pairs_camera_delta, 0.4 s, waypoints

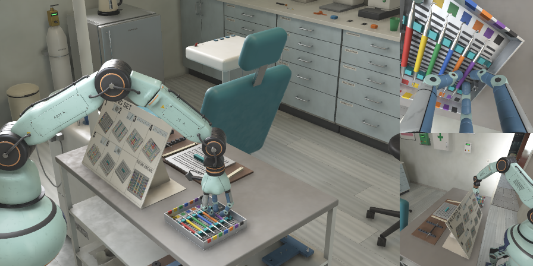R 55 253 1721, 5 89 45, 79 -31 53, 17, tips 0 -17 147, 14 8 147, -14 8 146. Base. Camera 1015, -3 -90 -44

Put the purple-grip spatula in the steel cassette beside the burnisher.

position x=-1 y=-14 z=-2 rotation rx=+0.2 ry=+0.2 rz=-0.4 grip=+2 thumb thumb_x=+0 thumb_y=-2 thumb_z=+1 index index_x=+0 index_y=+0 index_z=+0 middle middle_x=+0 middle_y=+0 middle_z=+0 | base forward=+0 left=+0 turn_left=+0.0
